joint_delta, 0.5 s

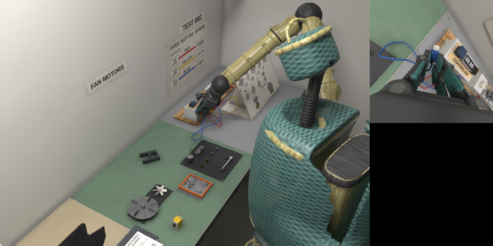R joints 132 40 30 124 65 42 48, 714 -232 124, 48 1 -88, 58 -75 31, 15. Torso joints 696. Base. Camera -414 1018 1276, 57 -57 -59, -70 -71 1

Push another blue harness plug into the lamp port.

R511538459353839581277485
